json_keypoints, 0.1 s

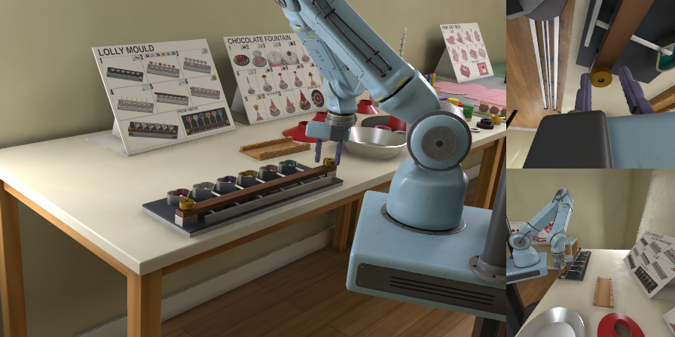R 270 -237 844, 0 0 -100, 100 0 0, 37. Base. Camera 145 1149 1303, 22 -91 -34, -96 -26 7
{"arm": {"points": [270.5, -236.4, 964.0, 241.6, -236.9, 844.1, 298.8, -236.7, 843.9]}, "base": [0.0, 0.0, 0.000]}

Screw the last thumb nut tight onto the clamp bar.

{"arm": {"points": [270.5, -236.4, 964.0, 241.6, -237.9, 844.1, 298.7, -235.7, 843.9]}, "base": [0.1, 0.1, 0.000]}
